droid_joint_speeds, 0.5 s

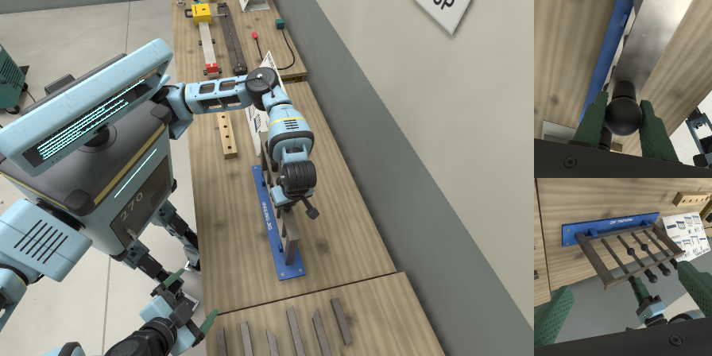R joints -34 118 52 112 152 -56 -33, 409 -192 381, -3 76 -65, -85 33 42, 110. L joints 120 25 -104 83 -72 96 10, 496 161 294, -14 14 -98, -71 -71 0, 32. Torso joints 492. Base. Camera 623 -281 1088, -23 52 -82, 91 41 0

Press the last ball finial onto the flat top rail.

[0.00, 0.00, 0.00, -0.01, 0.00, 0.00, 0.00, 0.00, -0.02, 0.01, -0.01, 0.02, -0.02, -0.03, 0.01, 1.00, -0.001, 0.000, 0.000, 0.000]
